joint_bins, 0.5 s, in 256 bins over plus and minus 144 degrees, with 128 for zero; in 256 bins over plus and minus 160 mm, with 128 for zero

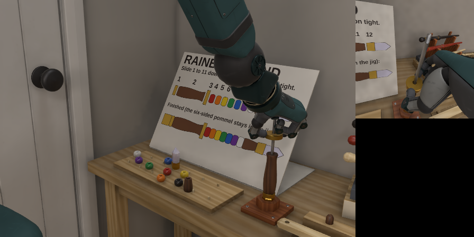R joints 29 33 112 -10 44, 611 -265 162, 44 23 -87, 46 -89 0, 18, tips 17 24 107, 17 68 108, 6 45 64. Torso joints 632. Camera -128 -325 434, 90 32 -31, 33 -94 0

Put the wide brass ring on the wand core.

128 131 128 125 128 6 128 128 128 128 128 128 128 128 128 128
